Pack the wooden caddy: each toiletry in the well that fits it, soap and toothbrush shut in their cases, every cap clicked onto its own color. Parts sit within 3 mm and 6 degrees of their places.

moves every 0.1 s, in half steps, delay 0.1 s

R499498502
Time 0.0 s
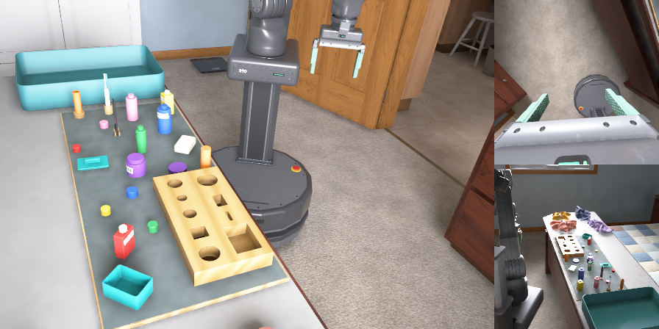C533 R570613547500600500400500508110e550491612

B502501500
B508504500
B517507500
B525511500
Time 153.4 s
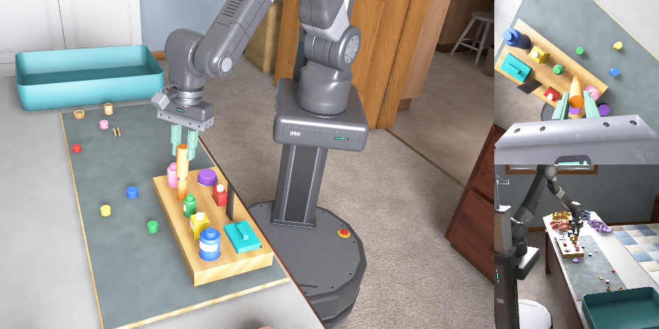C533 R475632455496600492409499541026e525501493

R503506500
R501502498
R501500498
R501500498504500498500
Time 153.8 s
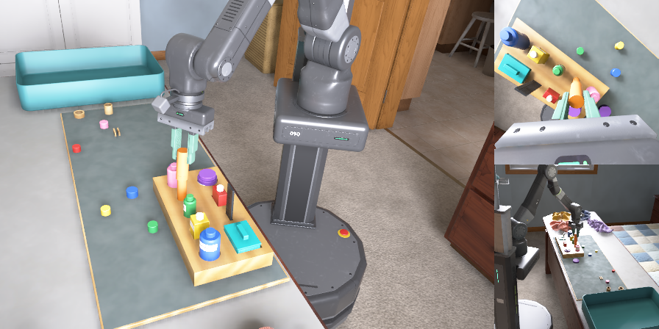C533 R475634455495600492409499541026e524502492

R501502498508500496500
R500504497511500495500
R498504499511500495500
R500502500507500497500
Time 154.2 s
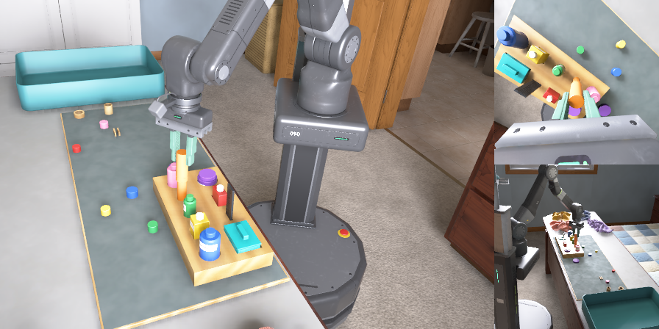C533 R474635454499600498409499541026e523504489

R502498501
hold
hold
R503508502
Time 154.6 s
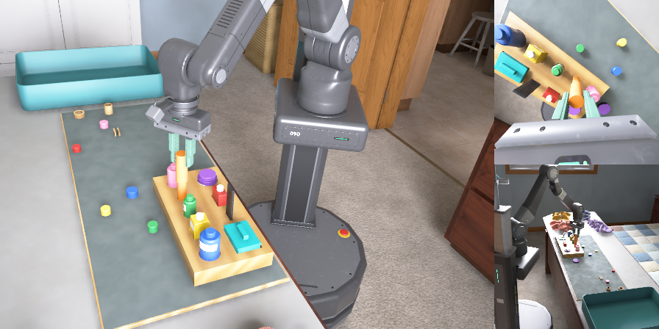C533 R474635454499600500409499541026e523505489

R503518502
R502522501
R502522501
R503524502
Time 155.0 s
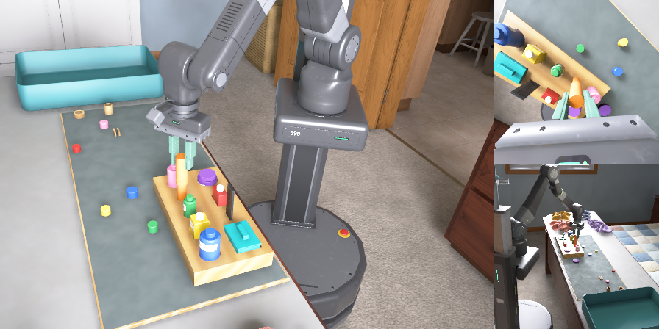C533 R474637454499600500409499541026e522506487

hold
R502512501
R502502501
R502500501
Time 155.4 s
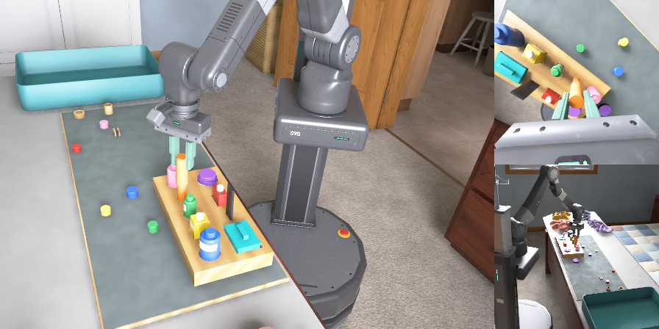C533 R474636454499600500409499541026e522506488

hold
hold
R502502501500500500513
hold
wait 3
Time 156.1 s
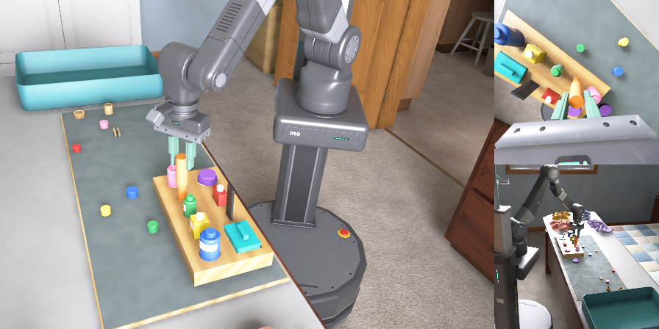C533 R474637454499600500409500541039e522506487

hold
R503486502
R503468502
R500454514
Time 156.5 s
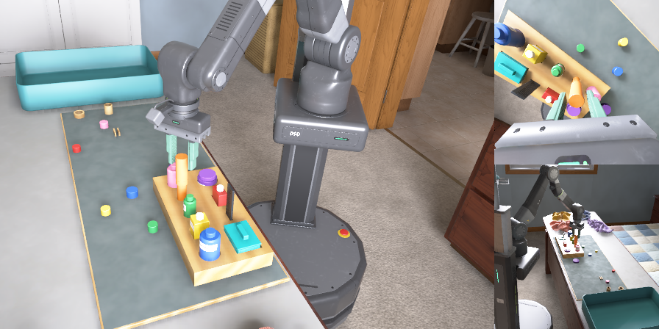C533 R474634454499600500409499541039e523504489

R493446537
R489464563500500500508
R485502583
R482534590500500500520
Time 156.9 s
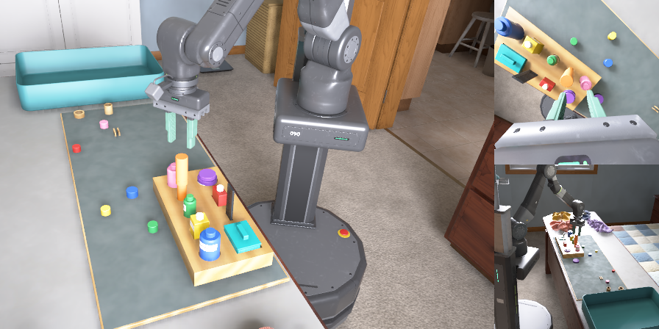C533 R472628466499600500409500541039e524499498

R482546590
R486550586500500500526
R486556581
R487568570
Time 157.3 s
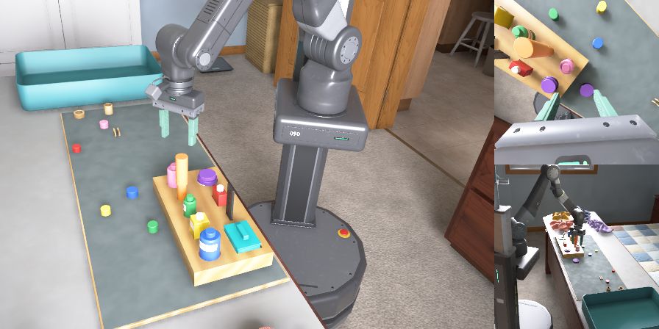C533 R468639485500600499409500541065e514502501

R489580556
R495578538
R498566520
R500548510
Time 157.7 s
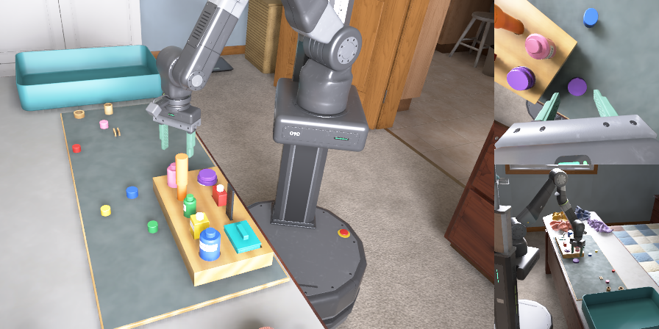C533 R466656494500600500409500541065e502512499

R502530504
R502516501
R502508501
R500504500
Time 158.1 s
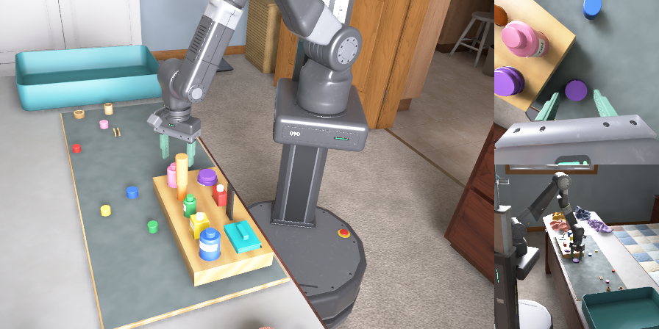C533 R466661494500600500409500541065e499516497

hold
hold
hold
R503512500
R503526500
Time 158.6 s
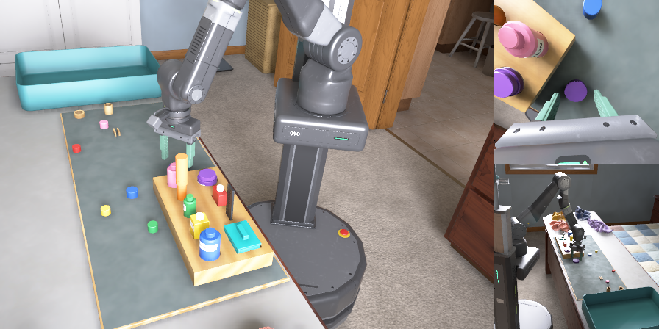C533 R466662494500600500409500541065e498517496

R502530501
R502524501
R502512501
hold
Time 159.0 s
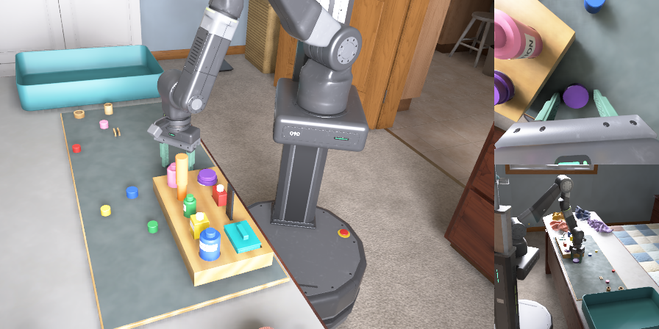C533 R466668494500600500409500541065e495521494

hold
R502500501500500500472
hold
hold
hold
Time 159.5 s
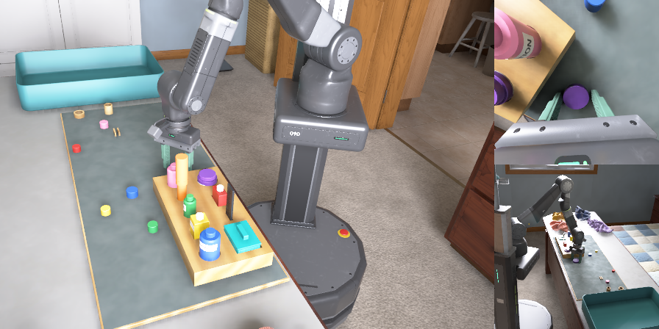C533 R466668494500600500409500541048e495521494

hold
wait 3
R503476500
R505450496
R516428487
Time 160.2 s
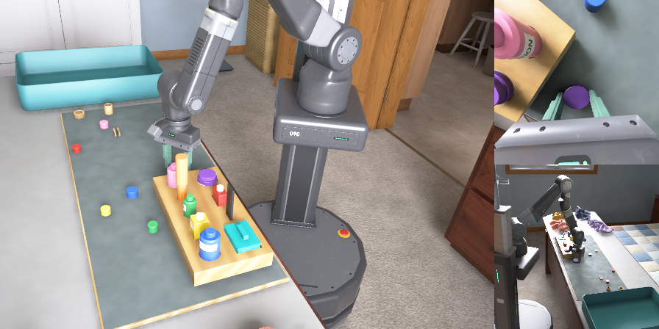C533 R466664494500600500409500541048e498517496

R529420474497500500500
R548434456493500503500
R562458441489500505500
R569482434489500505500
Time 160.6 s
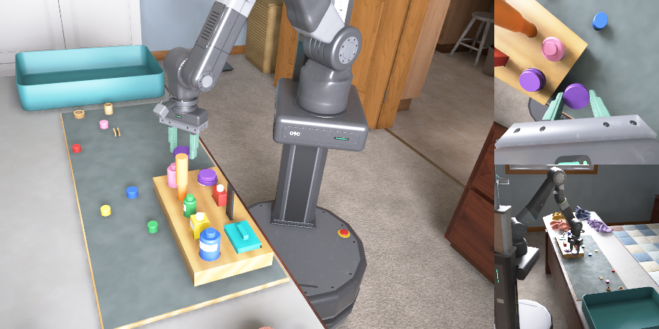C533 R474650486498600497409500541048e513505497

R567496437490500503500
R551508453492500501500
R532514472
R515510486
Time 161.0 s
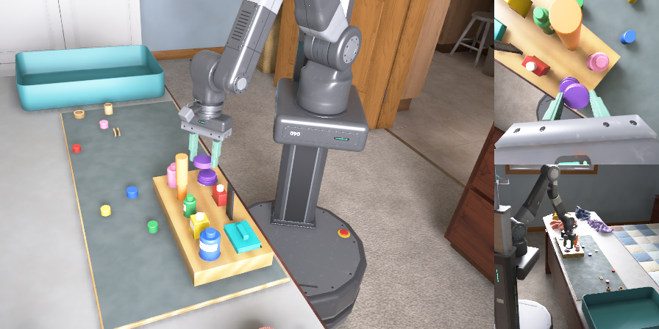C533 R486650474496599490409500542048e520505490

R505502496500500500500
hold
hold
hold
hold
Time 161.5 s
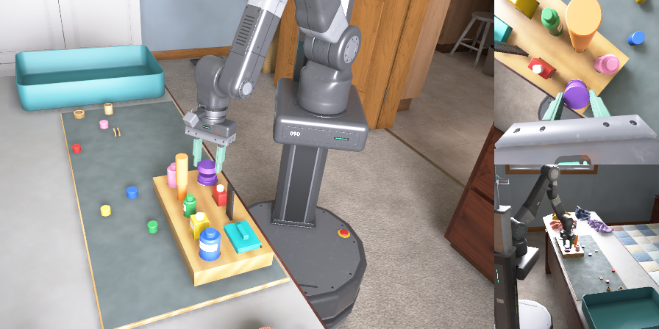C533 R487651473496599490409500542048e520505490

hold
R503506502
R503510502
R502510501
R503508500
R501504498
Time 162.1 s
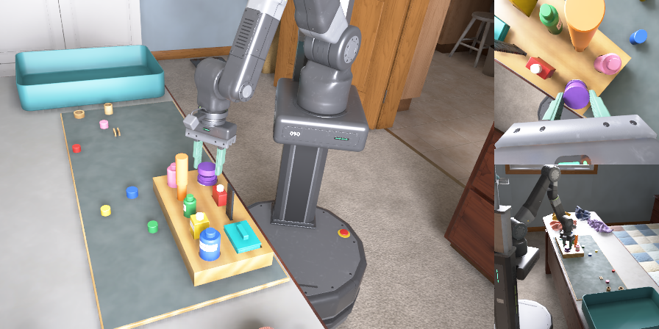C533 R487653473496599490409500542048e519507488

R500502497502500501500
R501502498507500497500
R501504498511500495500
R502504501511500495500
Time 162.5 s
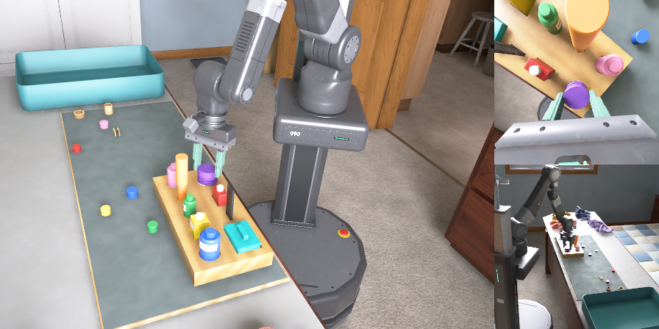C533 R487654473497600494409500542048e519508486

R502504504511500495500
R502510501507500497500
R502516501
R502518501
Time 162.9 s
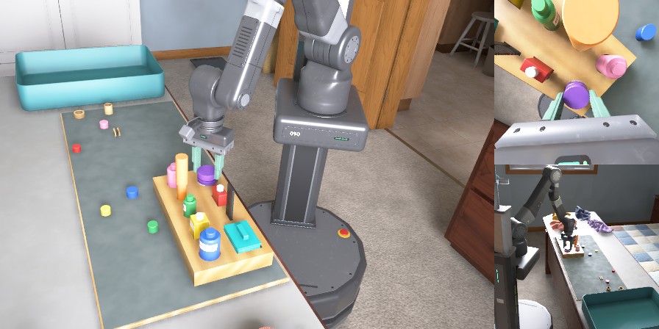C533 R487656473500600500409500542048e518510484

R502520501
R502524501
hold
R502514501
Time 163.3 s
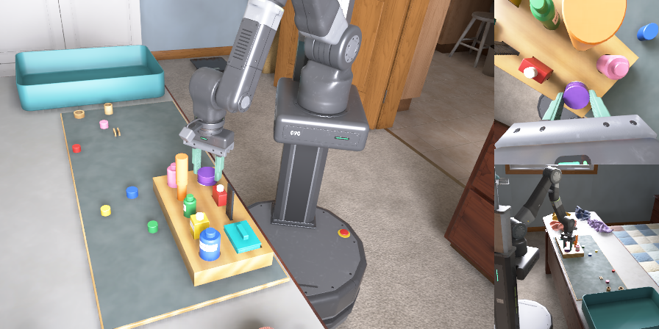C533 R487656473500600500409500542048e517511484

R502504501
R502500501
hold
hold
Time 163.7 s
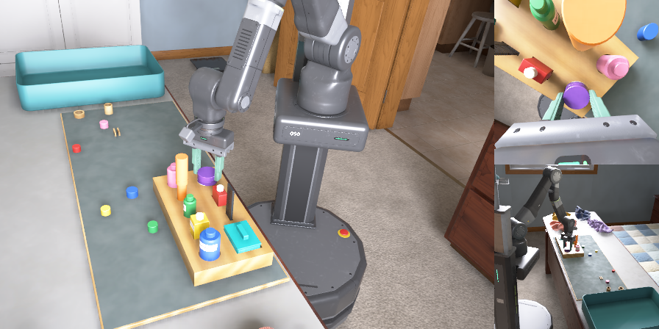C533 R487656473500600500409500542048e518510484

hold
R502502501500500500513
hold
hold
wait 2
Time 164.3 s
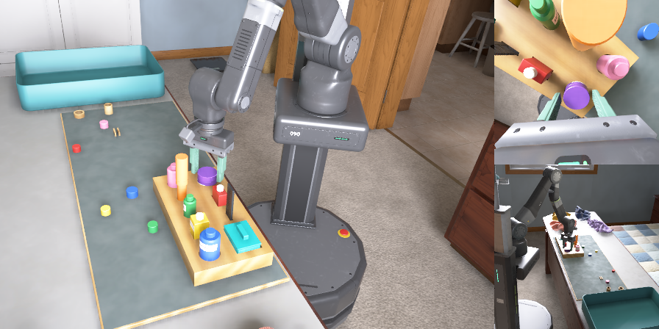C533 R487656473500600500409500542061e517511484

hold
R500494503
R500478503
R494460508500502500500
R474452526500512500500
